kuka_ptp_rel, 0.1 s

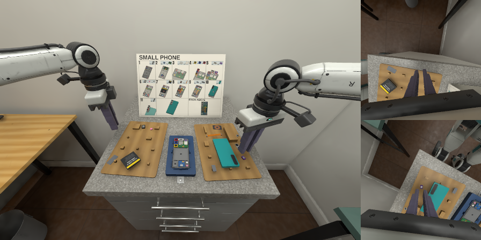R joints 115 48 -114 108 -75 81 -143, 439 -227 48, 0 0 -100, -31 95 0, 14. L joints 107 41 -106 79 104 -88 -39, 541 267 67, 0 0 -100, 97 25 0, 14. Torso joints 309. Base. Head 0 40. Camera 155 0 418, 77 0 -64, 0 -100 0

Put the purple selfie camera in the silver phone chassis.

R: PTP_REL {A1 -0.14, A2 0.52, A3 -0.18, A4 0.84, A5 -0.43, A6 -0.28, A7 0.35}
